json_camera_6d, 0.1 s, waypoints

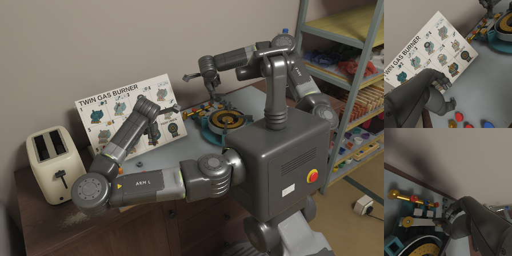R 101 -160 1383, 32 75 57, -10 -57 81, 5, tips 16 36 124, 24 57 125, 6 56 125, -10 42 56, -22 42 51. L -150 42 1117, 5 81 58, 29 55 -79, 34, tips 15 -23 124, 23 -71 126, 6 -71 126, -10 -40 66, -22 -39 60. Base. Camera 847, -5 -81 -59
{"right": {"position": [0.101, -0.160, 1.383], "rotation": [-0.941, 0.320, 0.109, -0.100, -0.573, 0.813], "gripper": 0.005, "thumb": [0.016, 0.036, 0.124], "index": [0.024, 0.057, 0.125], "middle": [0.006, 0.056, 0.125], "ring": [-0.010, 0.042, 0.056], "little": [-0.022, 0.042, 0.051]}, "left": {"position": [-0.150, 0.042, 1.117], "rotation": [0.956, -0.209, 0.205, 0.288, 0.548, -0.785], "gripper": 0.034, "thumb": [0.015, -0.023, 0.124], "index": [0.023, -0.071, 0.126], "middle": [0.006, -0.071, 0.126], "ring": [-0.010, -0.040, 0.066], "little": [-0.022, -0.039, 0.060]}, "base": [0.000, 0.000, 0.000]}

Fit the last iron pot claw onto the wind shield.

{"right": {"position": [0.064, -0.113, 1.315], "rotation": [-0.919, 0.218, 0.330, 0.145, -0.591, 0.793], "gripper": 0.000, "thumb": [0.017, 0.048, 0.119], "index": [0.023, 0.051, 0.123], "middle": [0.005, 0.049, 0.122], "ring": [-0.011, 0.042, 0.056], "little": [-0.021, 0.042, 0.051]}, "left": {"position": [-0.150, 0.042, 1.117], "rotation": [0.957, -0.210, 0.199, 0.284, 0.548, -0.787], "gripper": 0.034, "thumb": [0.015, -0.022, 0.124], "index": [0.023, -0.072, 0.126], "middle": [0.006, -0.071, 0.125], "ring": [-0.010, -0.040, 0.066], "little": [-0.021, -0.039, 0.060]}, "base": [-0.001, 0.000, 0.000]}
